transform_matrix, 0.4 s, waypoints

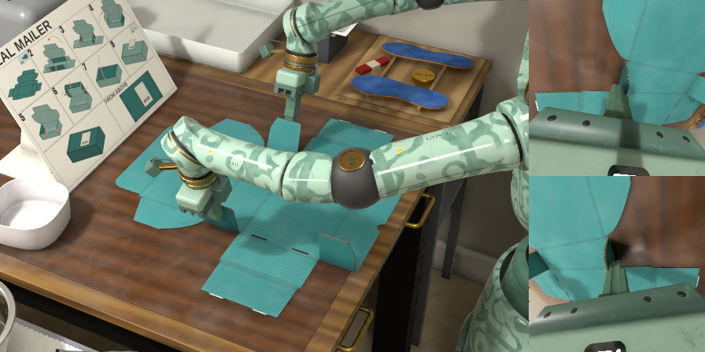R 613 -28 60, 4 31 -95, -12 -94 -32, 0. L 654 280 60, -5 -30 -95, -12 -94 31, 0. Base. Camera 168 1358 1101, 26 -73 -63, -94 -33 -1
right matrix: 0.992 -0.120 0.043 0.613 -0.128 -0.941 0.313 -0.028 0.003 -0.316 -0.949 0.060; gripper: 0.000
left matrix: 0.992 -0.118 -0.049 0.654 -0.128 -0.945 -0.302 0.280 -0.011 0.306 -0.952 0.060; gripper: 0.000
base: 0.000 0.000 0.000

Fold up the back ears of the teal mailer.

right matrix: 0.992 -0.120 0.045 0.617 -0.128 -0.944 0.305 -0.001 0.006 -0.309 -0.951 0.060
left matrix: 0.992 -0.120 -0.045 0.651 -0.128 -0.946 -0.299 0.252 -0.007 0.302 -0.953 0.059
